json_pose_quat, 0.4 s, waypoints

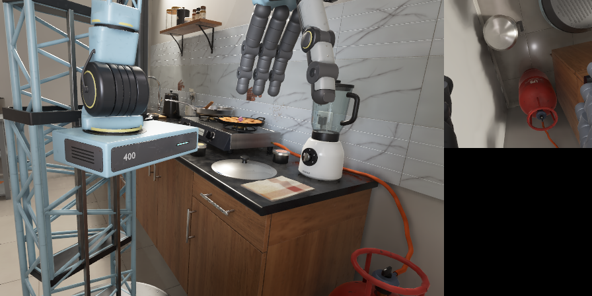R 541 -99 1163, 0 -1 -100, -72 69 0, 152, tips 0 -93 176, 30 91 178, 0 91 178, -30 91 178. Base. Camera 669 -504 1157, -47 85 -23, 87 50 7
{"arm": {"position": [0.541, -0.099, 1.163], "rotation": [0.003, 0.393, -0.920, 0.003], "gripper": 0.152, "thumb": [0.000, -0.093, 0.176], "index": [0.030, 0.091, 0.178], "middle": [0.000, 0.091, 0.178], "ring": [-0.030, 0.091, 0.178]}, "base": [0.000, 0.000, 0.000]}

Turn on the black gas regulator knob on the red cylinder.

{"arm": {"position": [0.542, -0.098, 1.163], "ring": [-0.030, 0.090, 0.177]}, "base": [0.000, 0.000, 0.195]}
